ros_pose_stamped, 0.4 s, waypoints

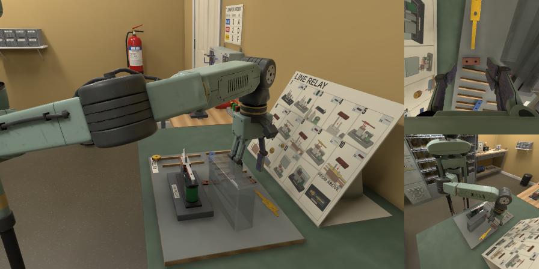R 783 173 909, -1 1 -100, -88 -48 0, 62. Base. Camera 696 -510 1266, -5 93 -37, 100 5 1
pose: {position: {x: 0.7835, y: 0.1728, z: 0.9092}, orientation: {x: -0.860, y: 0.511, z: 0.004, w: 0.001}}
gripper: {position: 0.0621}
base: {forward: 0.0000, left: 0.0000, turn_left: 0.000}

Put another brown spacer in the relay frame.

pose: {position: {x: 0.7842, y: 0.1717, z: 0.9019}, orientation: {x: -0.860, y: 0.510, z: 0.003, w: 0.002}}
gripper: {position: 0.0540}
